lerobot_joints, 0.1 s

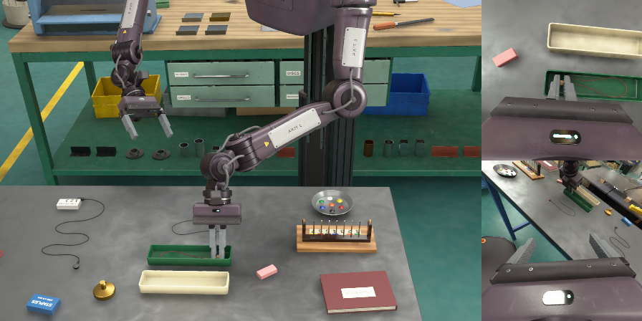R joints 65 59 -111 90 -5 32 -154, 475 -141 135, 19 85 -50, 94 0 34, 110. L joints 17 17 -31 68 17 -65 -122, 583 276 21, 36 36 -86, 70 -71 -1, 8. Torso joints 885. Camera 1198 1127 959, -53 -65 -54, -75 66 -4
{"right_j1.pos": 65.1, "right_j2.pos": 59.1, "right_j3.pos": -111.0, "right_j4.pos": 90.4, "right_j5.pos": -5.1, "right_j6.pos": 31.6, "right_j7.pos": -154.4, "right_grip.pos": 100, "left_j1.pos": 17.3, "left_j2.pos": 16.6, "left_j3.pos": -30.9, "left_j4.pos": 68.4, "left_j5.pos": 16.6, "left_j6.pos": -65.4, "left_j7.pos": -122.3, "left_grip.pos": 7, "t1.pos": 884.7}

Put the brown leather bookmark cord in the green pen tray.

{"right_j1.pos": 65.1, "right_j2.pos": 59.0, "right_j3.pos": -111.0, "right_j4.pos": 90.4, "right_j5.pos": -5.1, "right_j6.pos": 31.6, "right_j7.pos": -154.4, "right_grip.pos": 100, "left_j1.pos": 17.4, "left_j2.pos": 16.6, "left_j3.pos": -30.9, "left_j4.pos": 68.4, "left_j5.pos": 16.6, "left_j6.pos": -65.5, "left_j7.pos": -122.3, "left_grip.pos": 21, "t1.pos": 884.7}
